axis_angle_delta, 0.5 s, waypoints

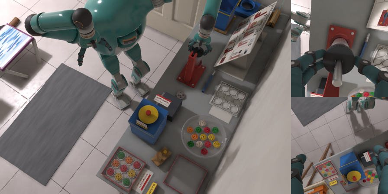R 336 -284 447, 0 0 -100, 0 100 0, 126, tips 0 -75 146, 12 74 147, -12 74 147. L 474 245 199, -2 -3 -100, 83 55 -3, 51, tips 0 34 145, 12 -34 146, -12 -34 146. Base. Camera 1050 -473 1440, -37 23 -90, 57 82 -2

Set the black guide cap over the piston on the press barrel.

right position: 0.0 0.0 0.0
left position: 0.1 -0.1 -0.2; rotation: 0.01 -0.01 -1.00 57.5; gripper: 3.6; thumb: 0.0 -1.1 -0.2; index: 0.0 1.0 -0.1; middle: 0.0 1.0 -0.2
base: 0.0 0.0 0.0
